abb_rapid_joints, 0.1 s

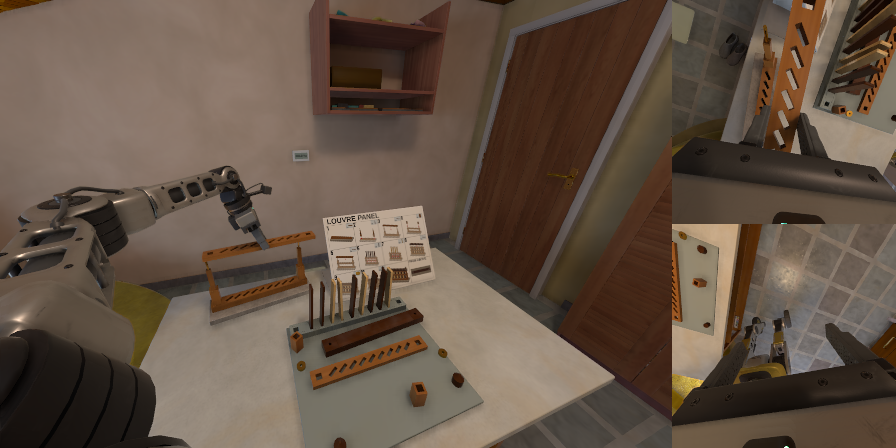R joints 122 58 -86 119 -59 107 -113, 320 -220 411, 0 0 -100, 0 -100 0, 110. L joints 111 83 -111 63 -72 77 -48, 432 599 250, 31 -16 -94, -44 -90 1, 38. Torso joints 477. Base. Head 39 25. Camera 111 58 583, 70 57 -42, 63 -78 0
T_ROB_R: MoveAbsJ [121.6,57.9,-85.9,119.4,-59.1,107.4,-112.9], vmax, fine, tool0;
T_ROB_R: g_MoveTo 110.0;
T_ROB_L: MoveAbsJ [110.6,82.8,-111.2,63.3,-72.3,76.9,-47.6], vmax, fine, tool0;
T_ROB_L: g_MoveTo 37.6;
Set_torso [476.8];
Set_base [0.0,0.0,0.0];
Set_head [39.0,24.9];

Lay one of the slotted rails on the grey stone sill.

T_ROB_R: MoveAbsJ [121.4,57.9,-85.7,119.5,-59.1,107.5,-112.8], vmax, fine, tool0;
T_ROB_L: MoveAbsJ [109.6,77.8,-114.1,48.2,-66.6,77.9,-57.5], vmax, fine, tool0;
T_ROB_L: g_MoveTo 29.6;
